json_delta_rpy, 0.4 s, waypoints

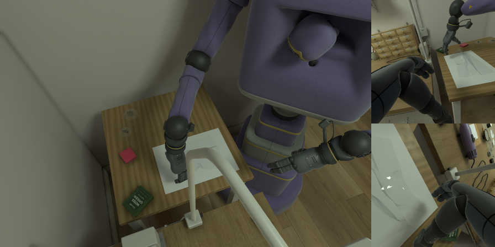R 494 -304 78, -1 -49 -87, 55 72 -41, 83, tips 17 -11 104, 26 92 107, 7 92 107. L 354 31 151, -17 -45 -88, -85 52 -10, 83, tips 17 11 104, 26 -92 107, 7 -92 107. Camera 798 -69 849, -52 -29 -81, -44 90 -4

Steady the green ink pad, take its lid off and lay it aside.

{"right": {"position": {"x": 24.4, "y": -9.3, "z": 3.9}, "rotation": {"roll": -13.9, "pitch": -0.3, "yaw": 5.4}, "thumb": {"thumb_x": 0.0, "thumb_y": 0.4, "thumb_z": 0.3}, "index": {"index_x": 0.0, "index_y": 0.2, "index_z": 0.0}, "middle": {"middle_x": 0.0, "middle_y": 0.2, "middle_z": 0.0}}, "left": {"position": {"x": 39.5, "y": -40.9, "z": -13.8}, "rotation": {"roll": 5.9, "pitch": -14.0, "yaw": -25.1}}}
